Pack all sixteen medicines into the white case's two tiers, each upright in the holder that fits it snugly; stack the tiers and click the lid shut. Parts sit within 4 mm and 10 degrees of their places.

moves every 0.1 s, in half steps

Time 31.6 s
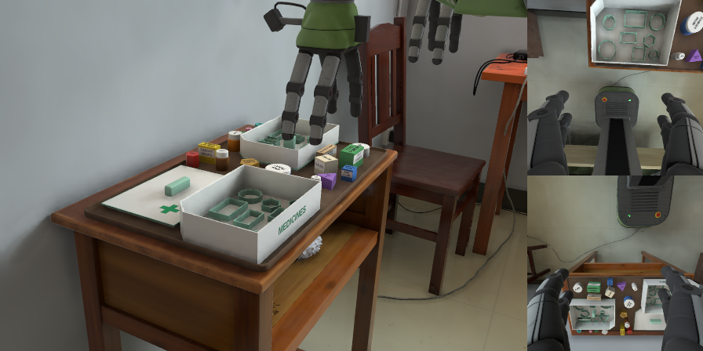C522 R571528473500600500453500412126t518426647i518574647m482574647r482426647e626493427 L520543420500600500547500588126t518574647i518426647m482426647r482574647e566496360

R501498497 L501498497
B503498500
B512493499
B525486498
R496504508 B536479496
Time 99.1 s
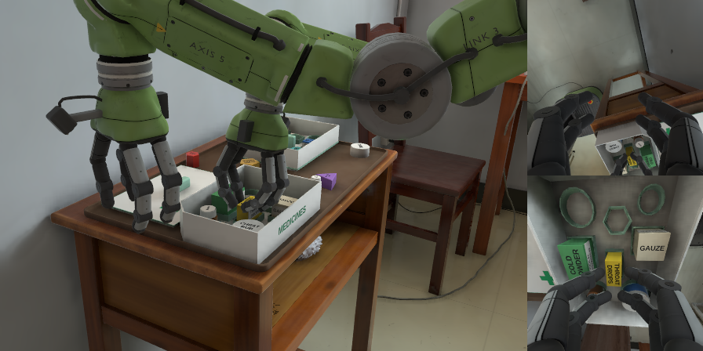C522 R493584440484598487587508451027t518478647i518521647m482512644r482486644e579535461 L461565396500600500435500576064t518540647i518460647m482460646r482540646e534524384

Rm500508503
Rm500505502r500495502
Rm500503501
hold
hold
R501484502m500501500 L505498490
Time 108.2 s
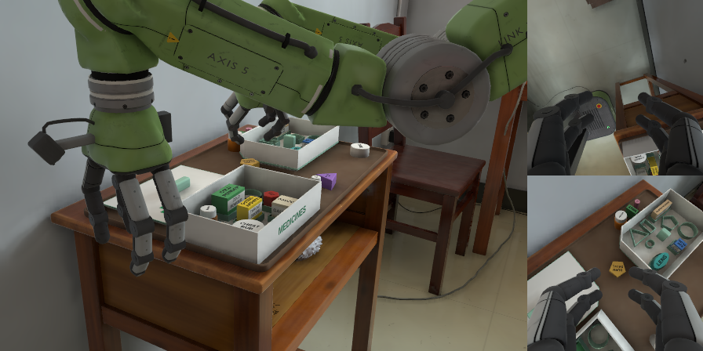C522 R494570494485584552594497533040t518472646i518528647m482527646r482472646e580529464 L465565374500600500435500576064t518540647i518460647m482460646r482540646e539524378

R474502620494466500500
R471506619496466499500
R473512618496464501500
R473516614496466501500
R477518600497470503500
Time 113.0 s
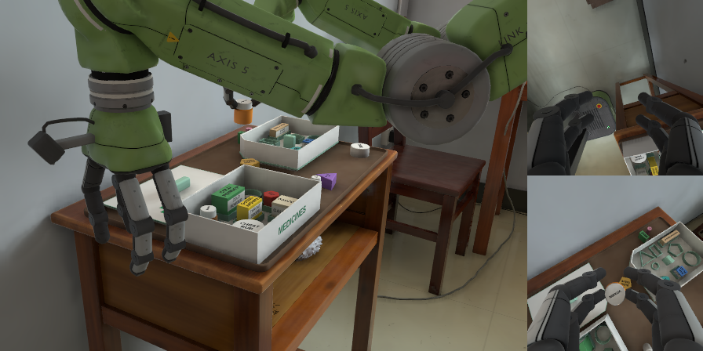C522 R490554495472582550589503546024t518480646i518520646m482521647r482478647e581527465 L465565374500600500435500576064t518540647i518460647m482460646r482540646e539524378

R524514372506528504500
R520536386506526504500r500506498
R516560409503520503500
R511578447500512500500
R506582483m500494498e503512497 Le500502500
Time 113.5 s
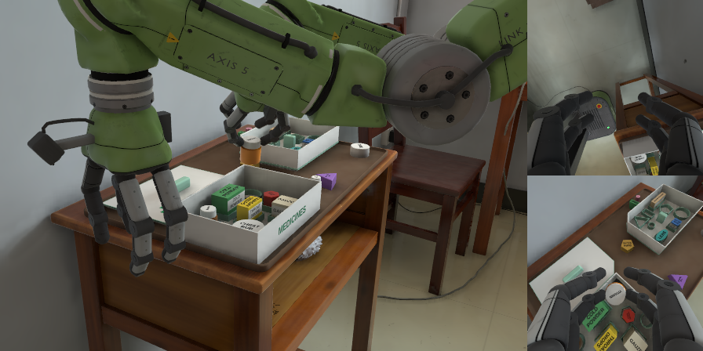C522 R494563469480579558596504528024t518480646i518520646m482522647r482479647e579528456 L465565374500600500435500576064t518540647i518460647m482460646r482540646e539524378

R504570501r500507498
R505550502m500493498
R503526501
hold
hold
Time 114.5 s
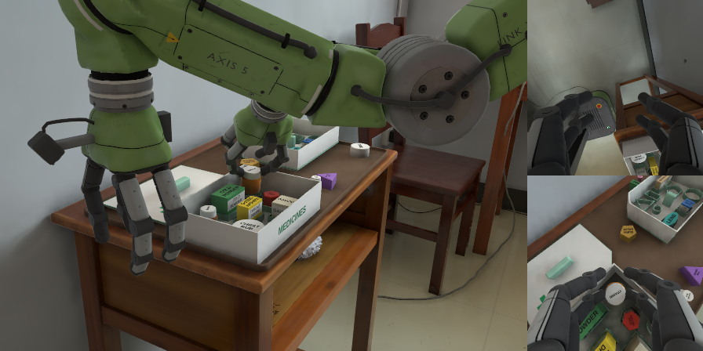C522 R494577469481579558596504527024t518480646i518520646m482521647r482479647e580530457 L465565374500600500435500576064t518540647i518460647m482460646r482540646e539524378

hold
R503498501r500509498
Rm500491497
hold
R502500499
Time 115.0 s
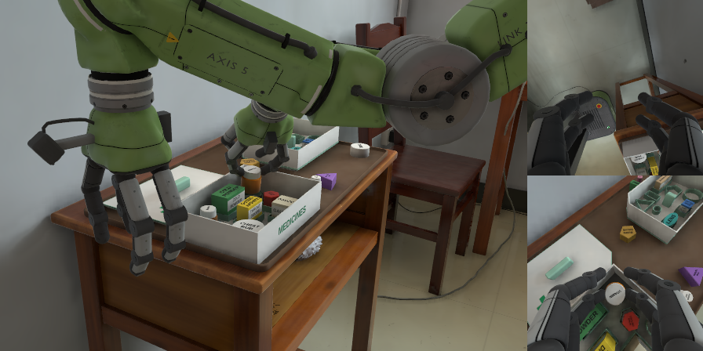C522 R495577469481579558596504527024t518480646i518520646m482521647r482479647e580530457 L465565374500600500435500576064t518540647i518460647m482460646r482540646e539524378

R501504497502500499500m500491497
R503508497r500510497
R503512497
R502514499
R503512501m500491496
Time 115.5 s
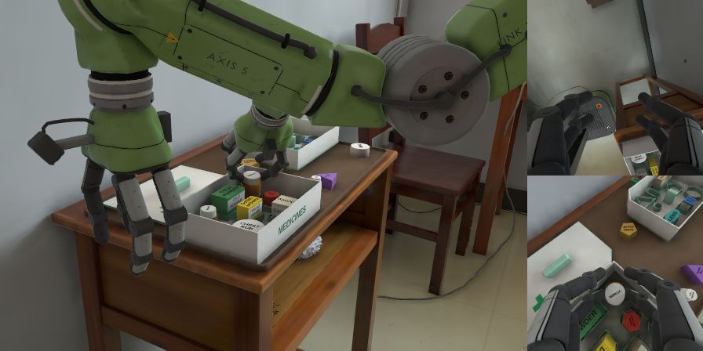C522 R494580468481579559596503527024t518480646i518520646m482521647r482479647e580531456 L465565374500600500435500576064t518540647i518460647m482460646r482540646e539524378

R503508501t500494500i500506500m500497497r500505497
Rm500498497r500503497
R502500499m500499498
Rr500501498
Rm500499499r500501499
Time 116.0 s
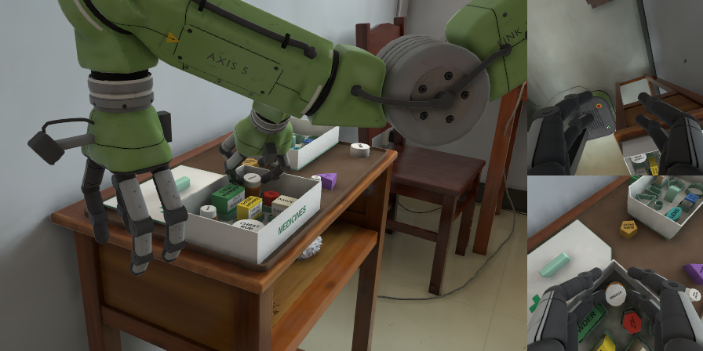C522 R494581469481579559596503527036t518474647i518526646m482522645r482479645e580531456 L465565374500600500435500576064t518540647i518460647m482460646r482540646e539524378

Rm500500499r500500499
Rm500501500r500499500
Rm500501501
Rm500501501r500498501
Rm500502501r500497501
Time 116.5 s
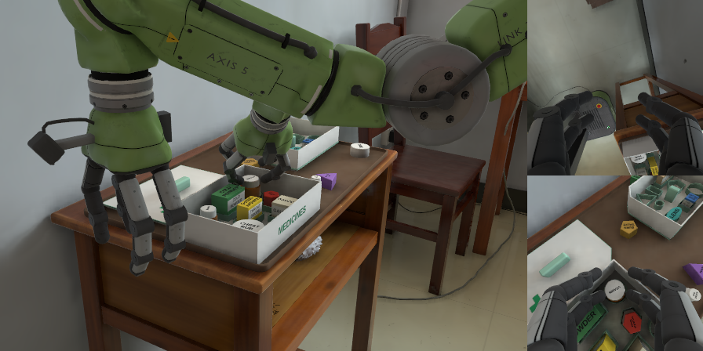C522 R494581468481579558596503527036t518474646i518526646m482524645r482477645e580531456 L465565374500600500435500576064t518540647i518460647m482460646r482540646e539524378

Rm500502501r500497501
Rr500498501
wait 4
R505482502
R510466503496502501500t500503500i500498500m500498500r500502500
R525462510485510501500t500505500i500495500m500496500r500505500
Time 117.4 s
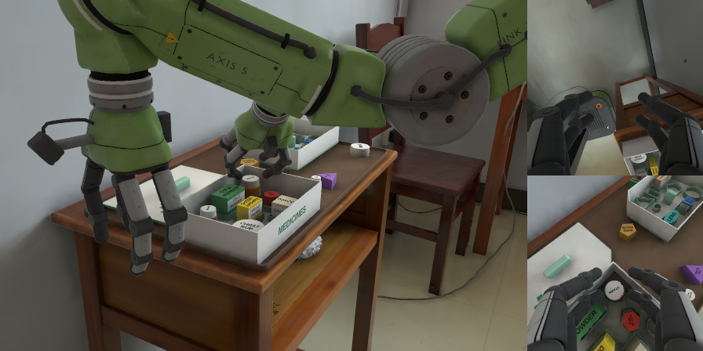C522 R495578469481580558596504526035t518475646i518526646m482525646r482474646e580530457 L465565374500600500435500576064t518540647i518460647m482460646r482540646e539524378

R542466517473516501500m500496500
R559474521462524501500t500502499i500496499m500496499r500504499
R571482525456530501500t500507498i500490497m500489497r500510497
R574494528452532498500t500501500i500498500m500498500r500502500
R576504528453532494500t500505499i500493498m500493498r500507498
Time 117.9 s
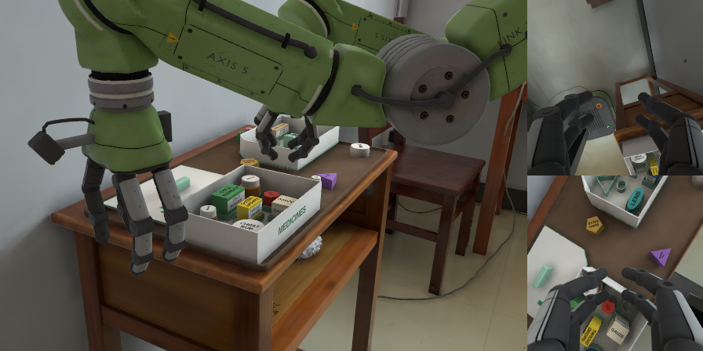C522 R511572474490595529599510502018t518482645i518517645m482516645r482483645e592530464 L465565374500600500435500576064t518540647i518460647m482460646r482540646e539524378

R569514526459530492500t500497502i500504502m500505502r500496502
R559522521463528492500t500497501
R544530516472522493500
R531534510483514494500
R517524505492506496500
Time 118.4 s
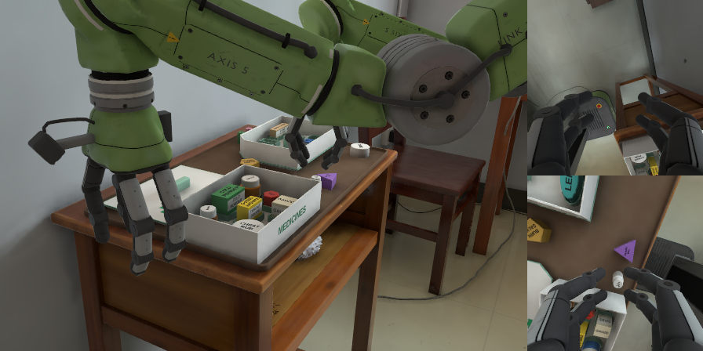C522 R525579478499600501598501478025t518479647i518520647m482521647r482480647e600532466 L465565374500600500435500576064t518540647i518460647m482460646r482540646e539524378

R507508502
hold
hold
R500512500
R500522500
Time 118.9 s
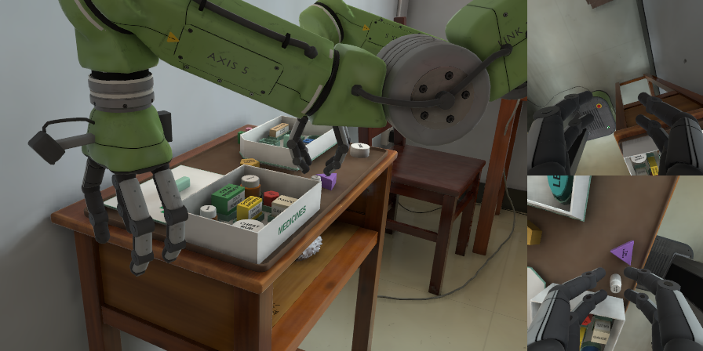C522 R525582478500600500598500478025t518479647i518520647m482521647r482480647e601533466 L465565374500600500435500576064t518540647i518460647m482460646r482540646e539524378

R501522502500502500500
R503518501
R502512499
R502508499t500503500i500497500m500497500r500503500
Rt500505500i500495500m500495500r500505500
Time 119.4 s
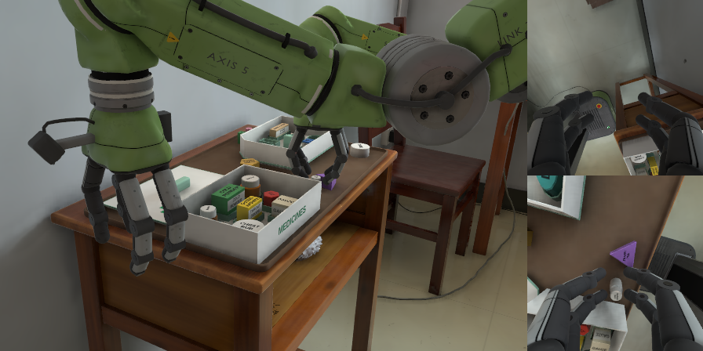C522 R525586478500600500597500477022t518481647i518519647m482520647r482481647e601534466 L465565374500600500435500576064t518540647i518460647m482460646r482540646e539524378

Rt500505500i500495500m500495500r500505500
Rt500502499i500497499m500497499r500503499
Rt500506498i500491497m500491497r500509497
Rt500510496i500485494m500484494r500516494
Rt500512495i500482492m500480491r500520491
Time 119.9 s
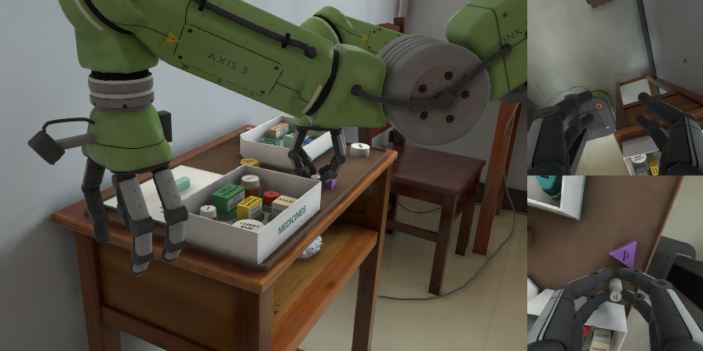C522 R525586478500600500597500477000t518491644i518506643m482515646r482486646e601534466 L465565374500600500435500576064t518540647i518460647m482460646r482540646e539524378

Rt500508497i500488495m500481492r500519492
R503496501t500493504i500510505m500500501r500499501
R503484501t500493503i500510504
R499468498i500509503
R495452491497504497500m500498500r500501500
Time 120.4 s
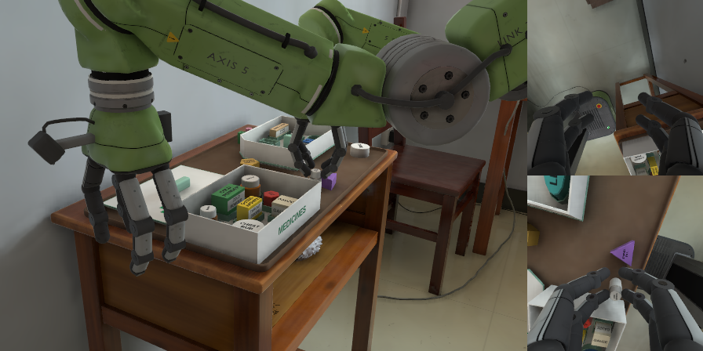C522 R525581478500600500597500476012t518486646i518513646m482516647r482484647e601533466 L465565374500600500435500576064t518540647i518460647m482460646r482540646e539524378

R489438483493510492500
R478424468487518488500m500497499
R467422457482526485500r500502499
R463450450479530482500m500497499r500503499
R465488451477530483500m500497499
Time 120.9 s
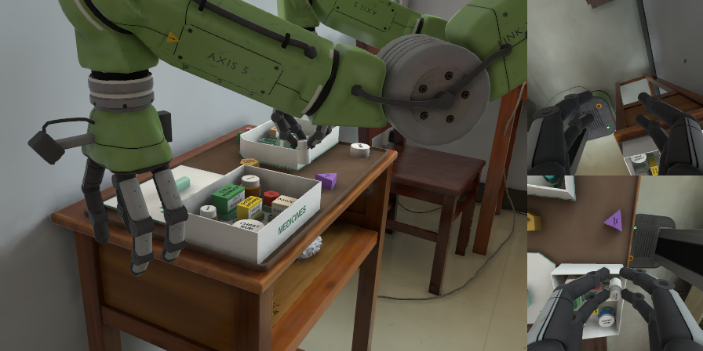C522 R517566467511598484589483458013t518485646i518514646m482515647r482484647e586523468 L465565374500600500435500576064t518540647i518460647m482460646r482540646e539524378

R480530469484520491500
R497558491r500504499
R504560501498502501500m500496499
R503544501
R503522501m500496498
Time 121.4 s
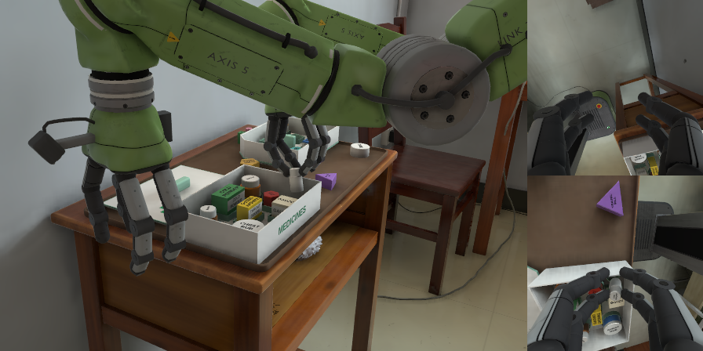C522 R516578464513597478586478453013t518485646i518514646m482515647r482484647e583531468 L465565374500600500435500576064t518540647i518460647m482460646r482540646e539524378

Rr500504498
hold
Rr500505498
hold
R502502499
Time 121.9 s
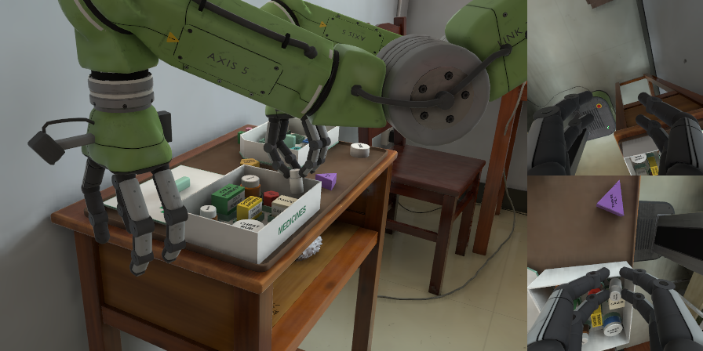C522 R516578464513597478586478453013t518485646i518514646m482515647r482485647e583531468 L465565374500600500435500576064t518540647i518460647m482460646r482540646e539524378

R502514499m500495498
R502524499502500499500
R502522499m500495499r500505499
R502518499501500502500r500506498
R503514501
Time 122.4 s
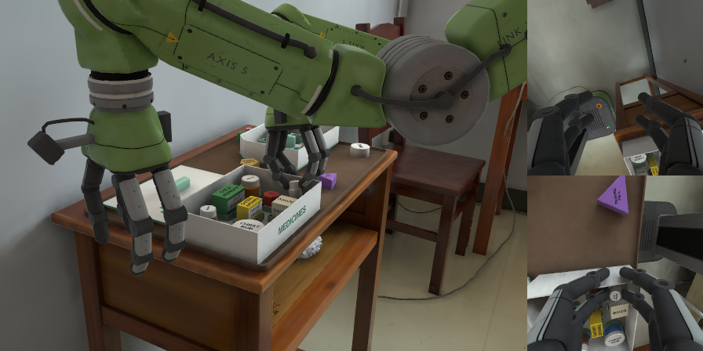C522 R516584464513597479586478453013t518485646i518514646m482515647r482485647e584534468 L465565374500600500435500576064t518540647i518460647m482460646r482540646e539524378

R503512501t500497500i500504500m500498498r500502498
Rt500494501i500507501m500502499r500498499
Ri500506500m500503499r500497499
Rt500497500m500504499r500497499
Rm500503501r500496501
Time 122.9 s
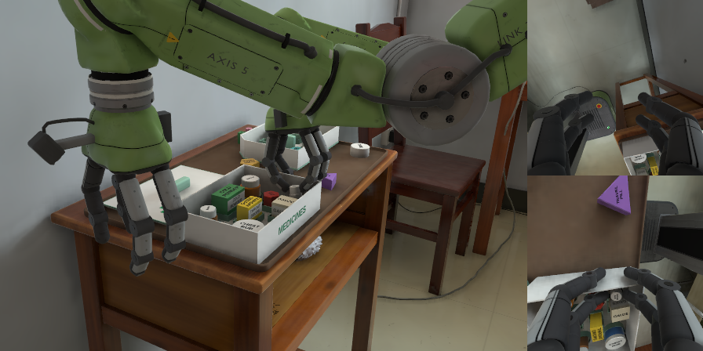C522 R516585464512597479586479453025t518480647i518520646m482518646r482482645e584534468 L465565374500600500435500576064t518540647i518460647m482460646r482540646e539524378

Rm500503501
hold
hold
hold
hold
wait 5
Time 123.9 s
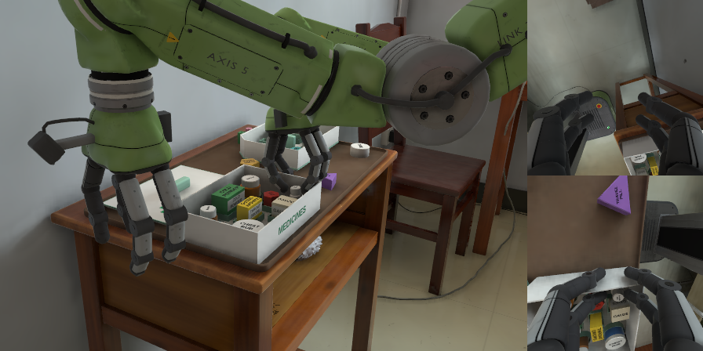C522 R516585464512597479586479453025t518479647i518521646m482521647r482480647e584534468 L465565374500600500435500576064t518540647i518460647m482460646r482540646e539524378

Rt500496500i500504500m500504500r500496500
hold
Ri500503500m500503500
hold
R503498501
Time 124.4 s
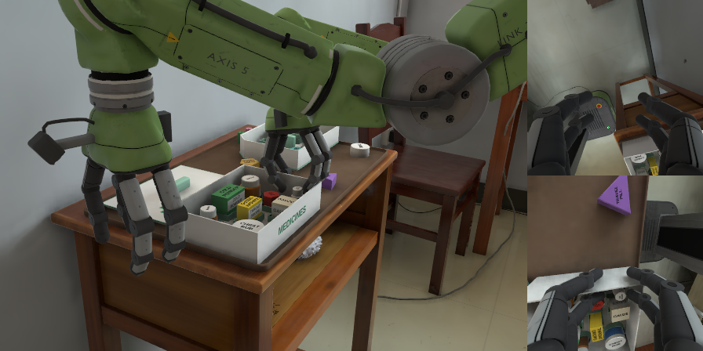C522 R516585464512597479586479453033t518476647i518524646m482524647r482476647e584534468 L465565374500600500435500576064t518540647i518460647m482460646r482540646e539524378

R503494501
R502486499
R502480499
R502476499
R503474501
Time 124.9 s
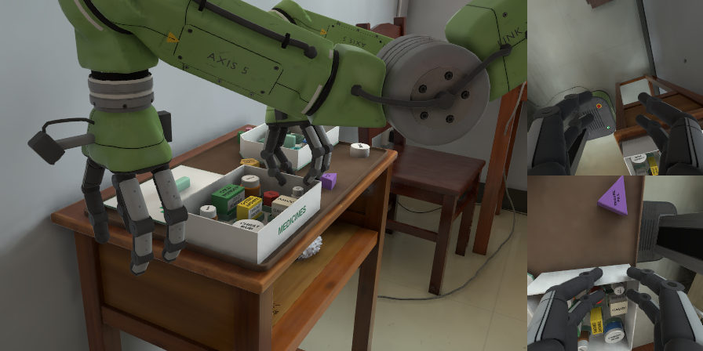C522 R516581464512597479586479453033t518476647i518524646m482524647r482476647e584533468 L465565374500600500435500576064t518540647i518460647m482460646r482540646e539524378

R503476501
R502482499
R502490499e498486501 Le500502500
hold
hold
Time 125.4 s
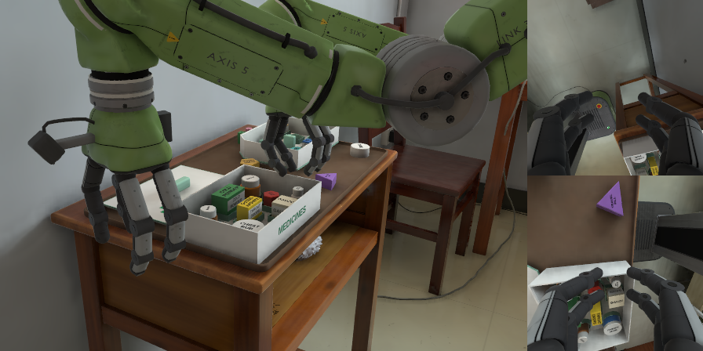C522 R516577464512597479586479453033t518476647i518524646m482524647r482476647e584530468 L465565374500600500435500576064t518540647i518460647m482460646r482540646e539524378

hold
hold
R510494509503498501500
R518490519506496504500t500503500i500498500m500497500r500503500
R526494531507492508500t500505500i500495500m500495500r500505500
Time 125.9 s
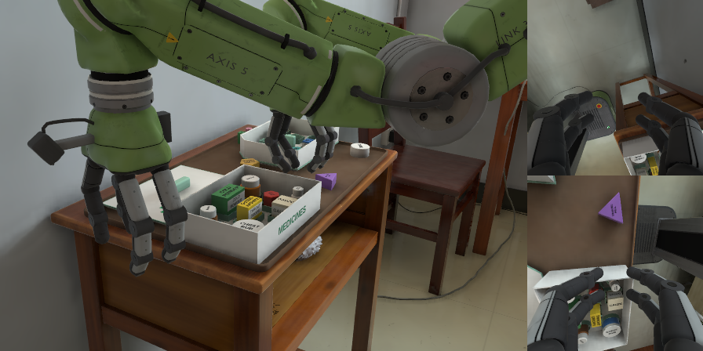C522 R517576466511597481587481454032t518476647i518524646m482524647r482476647e586530468 L465565374500600500435500576064t518540647i518460647m482460646r482540646e539524378

R537502542510490509500
R545508554514488510500t500502499i500497499m500496499r500504499
R550514561517486511500t500507498i500490497m500490497r500510497
R548520557517486511500t500502499i500497499m500497499r500503499
R542524551516488509500t500505499i500492498m500492498r500508498
